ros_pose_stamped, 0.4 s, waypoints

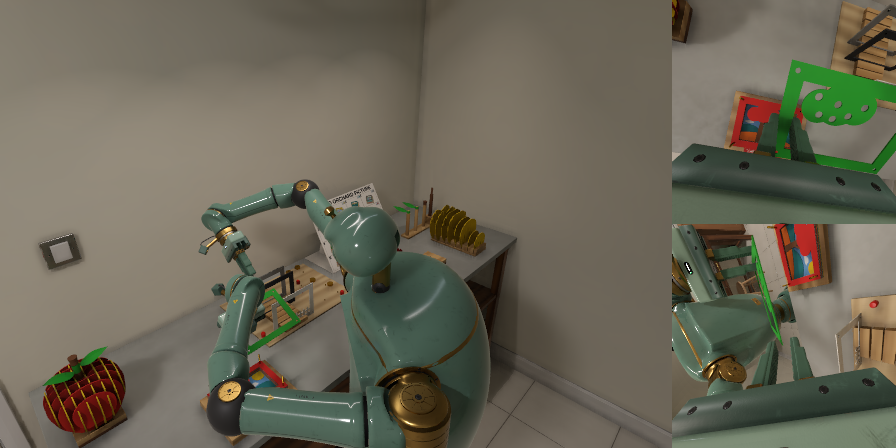R 401 -384 288, -46 60 -65, 35 -55 -76, 18. L 427 -194 213, 22 -36 -91, -81 -59 4, 17. Base. Camera 258 685 952, -10 -89 -44, -99 13 -2
right_pose: {position: {x: 0.4008, y: -0.3843, z: 0.2877}, orientation: {x: -0.868, y: -0.268, z: 0.145, w: 0.392}}
right_gripper: {position: 0.0184}
left_pose: {position: {x: 0.4271, y: -0.1937, z: 0.2133}, orientation: {x: 0.873, y: -0.438, z: 0.182, w: 0.116}}
left_gripper: {position: 0.0169}
base: {forward: 0.0000, left: 0.0000, turn_left: 0.000}

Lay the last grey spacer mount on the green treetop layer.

right_pose: {position: {x: 0.3874, y: -0.5044, z: 0.2518}, orientation: {x: -0.935, y: -0.303, z: 0.064, w: 0.172}}
left_pose: {position: {x: 0.4805, y: -0.1106, z: 0.1164}, orientation: {x: 0.893, y: -0.450, z: 0.006, w: 0.002}}
left_gripper: {position: 0.0000}
